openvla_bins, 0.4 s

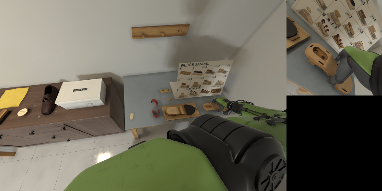R 586 88 774, 17 49 85, -13 -85 51, 36, tips 15 12 124, 15 82 125, 6 44 70, -10 40 62. Base. Head -22 58. Camera 731, 0 -53 -85

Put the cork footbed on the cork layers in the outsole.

128 126 124 128 128 128 58 128 128 128 128 128 128 128 128 125 128 129 125 128 128 128 128 128
